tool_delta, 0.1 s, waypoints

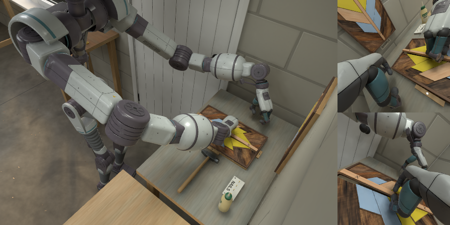R 333 1005 821, 17 95 27, 69 -31 66, 1, tips 24 43 134, 27 72 136, 9 56 79. L 502 973 892, 0 100 0, -35 0 94, 28, tips 24 -25 133, 25 -92 135, 9 -54 93. Base. Camera 1897, 2 73 69, 100 -3 0

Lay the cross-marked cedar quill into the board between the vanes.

R500496502503500499499t502513494i502488494m500500500 L500499500500500500501t500500500i500500500m500500500 B499500500
